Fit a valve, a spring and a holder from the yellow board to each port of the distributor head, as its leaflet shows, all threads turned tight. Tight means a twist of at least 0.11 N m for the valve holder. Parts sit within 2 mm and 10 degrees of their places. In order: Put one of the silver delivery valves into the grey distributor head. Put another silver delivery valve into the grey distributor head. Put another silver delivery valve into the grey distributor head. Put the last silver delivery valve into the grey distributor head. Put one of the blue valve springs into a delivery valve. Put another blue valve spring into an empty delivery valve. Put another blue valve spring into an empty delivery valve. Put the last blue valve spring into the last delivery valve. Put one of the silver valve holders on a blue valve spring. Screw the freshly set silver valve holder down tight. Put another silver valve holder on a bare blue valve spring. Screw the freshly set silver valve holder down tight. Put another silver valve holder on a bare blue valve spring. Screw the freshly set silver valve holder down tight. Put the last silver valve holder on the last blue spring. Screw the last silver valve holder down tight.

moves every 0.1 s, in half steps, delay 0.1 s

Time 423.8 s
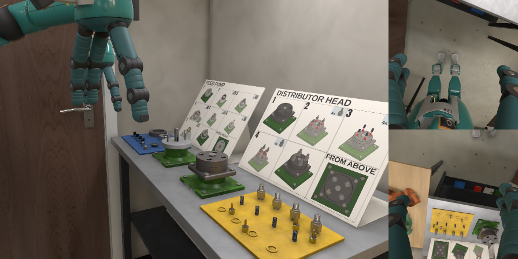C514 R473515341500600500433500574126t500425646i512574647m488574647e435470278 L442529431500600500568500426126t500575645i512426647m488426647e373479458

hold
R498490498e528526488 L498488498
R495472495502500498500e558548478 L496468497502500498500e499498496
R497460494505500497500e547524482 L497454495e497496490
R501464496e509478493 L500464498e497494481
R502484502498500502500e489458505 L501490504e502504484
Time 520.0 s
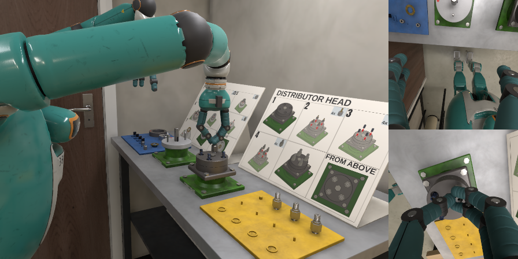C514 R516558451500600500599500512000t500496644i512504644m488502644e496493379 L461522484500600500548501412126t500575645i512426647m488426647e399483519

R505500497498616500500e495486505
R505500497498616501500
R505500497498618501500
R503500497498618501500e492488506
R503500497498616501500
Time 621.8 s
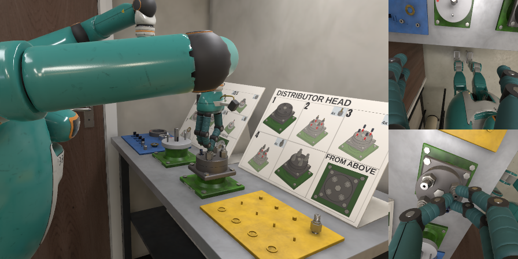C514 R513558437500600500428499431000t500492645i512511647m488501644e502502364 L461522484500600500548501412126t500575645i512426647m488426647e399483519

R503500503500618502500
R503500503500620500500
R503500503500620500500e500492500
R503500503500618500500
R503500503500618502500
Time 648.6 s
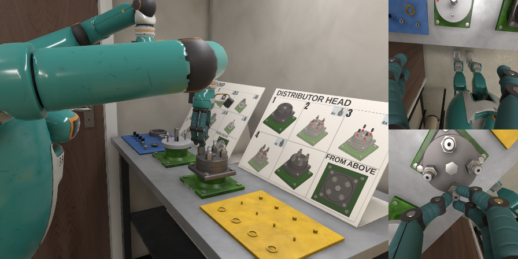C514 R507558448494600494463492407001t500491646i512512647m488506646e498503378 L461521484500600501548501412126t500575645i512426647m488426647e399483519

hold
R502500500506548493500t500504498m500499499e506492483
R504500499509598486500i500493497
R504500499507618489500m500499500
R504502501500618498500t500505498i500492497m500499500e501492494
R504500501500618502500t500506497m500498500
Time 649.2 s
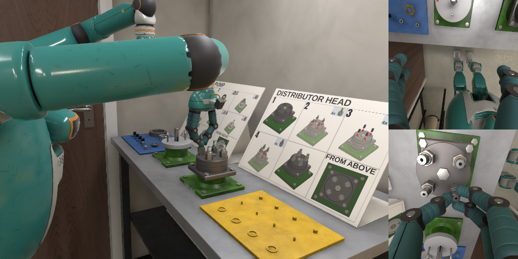C514 R508558447500600500413500450000t500492646i512512647m488505645e499502374 L461521484500600501548501412126t500575645i512426647m488426647e399483519

R506500501500618502500t500507497i500491497m500497499
R504500499500620502500t500508496i500490496e499492498
R504500499500620500500t500508496m500497498
R504500499500618500500t500509496i500488495
R505500497500618500500i500489496
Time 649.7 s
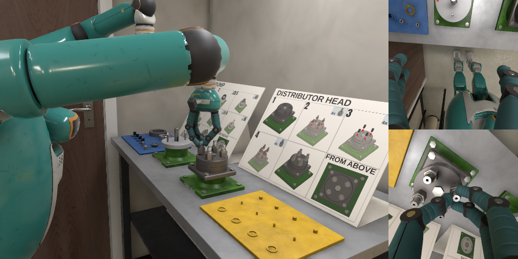C514 R509558446500600500416500554000t500492645i512512647m488503644e499500373 L461521484500600501548501412126t500575645i512426647m488426647e398483519

R503500497500620502500e501488494
R503500497500620500500
R503500497500620500500
R503500497500620500500t500508496i500488495e499488496
R501500496500620502500
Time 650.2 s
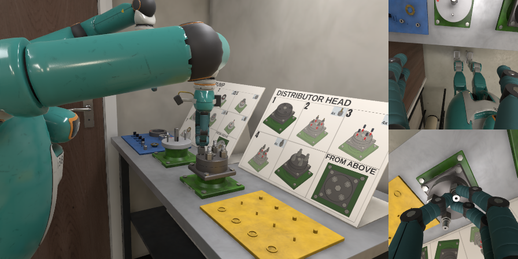C514 R508558445500600500509500600000t500492645i512512647m488502644e500498371 L461521484500600501548501412126t500575645i512426647m488426647e399483519

R501500496498620501500
R500500498498620501500e496486499
R499500498498620500500
R499500498498620500500
R499502498498620501500e497488503
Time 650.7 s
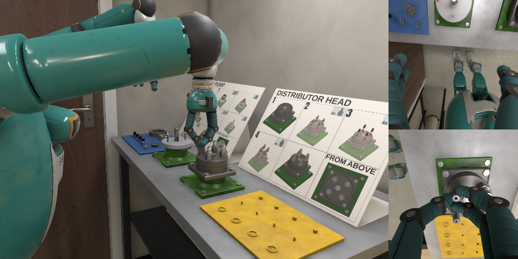C514 R507558445500600500593500538000t500492645i512512647m488502644e499495371 L461521484500600500548501412126t500575645i512426647m488426647e399483519

R498502500498620501500
R498502500498620501500
R498502500498620501500e494486507
R498502501500620502500
R498502501500618502500
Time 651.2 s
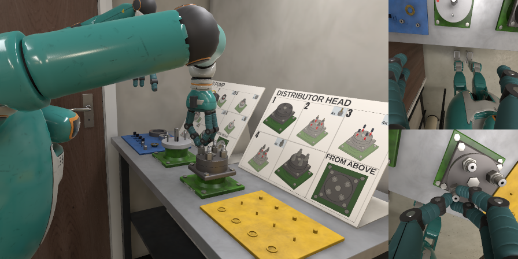C514 R507558447501600500576500435000t500492645i512511647m488502644e498492372 L461522484500600500548501412126t500575645i512426647m488426647e399483519

R498502501499610504500e492486508
R498502501497570503500
R496502499498528501500
hold
hold
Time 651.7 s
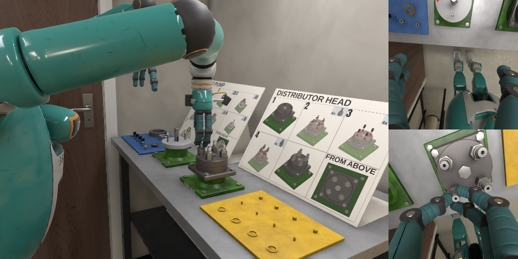C514 R507558447501600500521500402000t500492645i512511647m488502644e496489374 L461522484500600500548501412126t500575645i512426647m488426647e398483519

R500500500500500500500
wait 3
Rt500507497i500490496
Rt500503499i500496499m500499500
Rt500499500i500501500m500501500
Rt500498500i500502500m500502500
Rt500497500i500504500m500504500
Rt500496500i500504500m500505500
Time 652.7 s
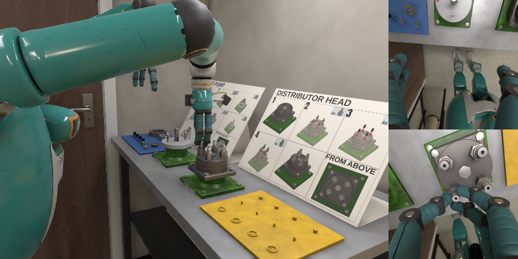C514 R507558447501600500521500402000t500490645i512512647m488503644e496489374 L461521484500600501548501412126t500575645i512426647m488426647e398483519

Rt500494500i500505500m500508502
Ri500502500m500508502
Ri500500499m500507502
Ri500499500m500505502
R500500500500496500500t500499500
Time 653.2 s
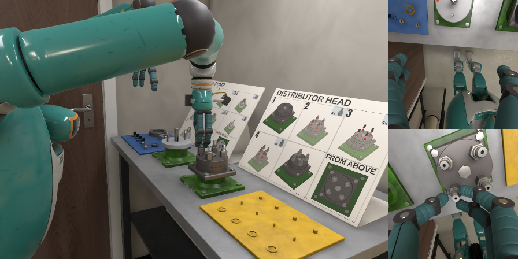C514 R507558447501600500521500402013t500484645i512517647m488512645e496489374 L461521484500600501548501412126t500575645i512426647m488426647e398483519

R499496496500462500500m500502501
R498494491500418500500
R498494489500394500500m500501500
R502498492500390500500e506508491
R503498495500390500500e503506495
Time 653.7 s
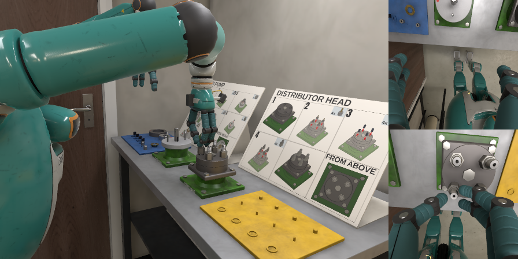C514 R507557446500600500565500424015t500483645i512516647m488515647e497491372 L461521484500600500548501412126t500575645i512426647m488426647e398483519

R505500497500388498500
R506498499502388499500
R504502499500390500500e502512499
R506502499500390500500
R506500501500388498500
